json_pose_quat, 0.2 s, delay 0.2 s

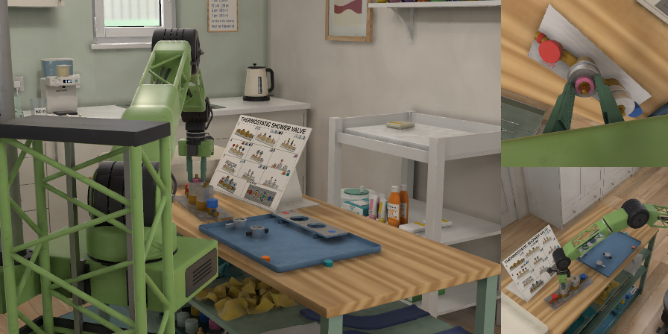R 1067 326 83, 0 0 -100, 8 -100 0, 35. Base. Camera -1147 -697 628, 92 34 -20, 35 -94 0
{"arm": {"position": [1.067, 0.326, 0.083], "rotation": [0.000, 0.999, 0.041, 0.000], "gripper": 0.035}, "base": [0.000, 0.000, 0.000]}

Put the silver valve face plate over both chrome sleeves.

{"arm": {"position": [1.068, 0.325, 0.095], "rotation": [0.000, 0.999, 0.045, 0.000], "gripper": 0.044}}
